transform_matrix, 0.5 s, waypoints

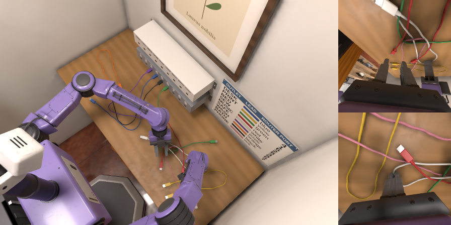R 550 -204 16, 10 2 -99, -18 98 0, 4. L 455 -60 95, -27 -43 -86, 85 -53 -1, 33. Base. Camera 290 -302 1220, 26 31 -91, 78 -63 1
right matrix: -0.977 -0.183 0.104 0.550 -0.183 0.983 0.016 -0.204 -0.106 -0.003 -0.994 0.016; gripper: 0.004
left matrix: 0.454 0.848 -0.275 0.455 0.731 -0.530 -0.430 -0.060 -0.510 -0.006 -0.860 0.095; gripper: 0.033
base: 0.000 0.000 0.000

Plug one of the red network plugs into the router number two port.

right matrix: -0.977 -0.184 0.105 0.550 -0.184 0.983 0.017 -0.204 -0.106 -0.003 -0.994 0.017; gripper: 0.000
left matrix: 0.594 0.725 -0.348 0.440 0.631 -0.688 -0.357 -0.082 -0.498 -0.007 -0.867 0.065
base: 0.000 0.000 -0.001
